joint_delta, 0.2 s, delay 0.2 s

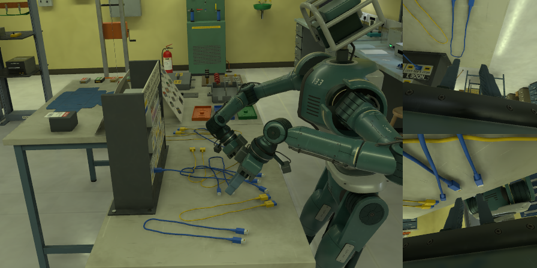R joints 65 31 -85 94 113 -87 -95, 319 -50 916, -64 30 -71, -43 -91 0, 25. L joints 128 97 -122 127 -101 63 -161, 421 370 1059, 56 -14 -82, 26 97 1, 37. Torso joints 441. Base. Camera 481 1386 1615, 2 -93 -37, -100 0 -3

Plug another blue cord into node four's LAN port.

R512485493464497427415500 L500500500500500500500500 B500500500
